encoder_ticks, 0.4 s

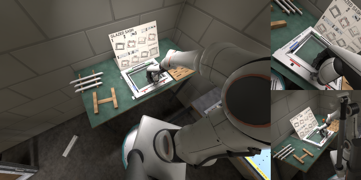R joints -18 1 131 16 35 -62, 445 182 58, -16 -18 -97, 62 75 -24, 18, tips 21 45 177, 34 84 178, 9 83 178, -14 57 88, -30 57 79. Torso joints 470. Base. Camera 3 178 698, 46 15 -87, 32 -95 0
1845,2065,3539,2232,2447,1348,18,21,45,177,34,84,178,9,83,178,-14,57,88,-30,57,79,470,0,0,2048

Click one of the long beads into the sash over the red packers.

1846,2056,3541,2232,2452,1347,3,22,62,172,33,78,176,9,77,175,-15,58,82,-30,58,75,470,0,0,2048
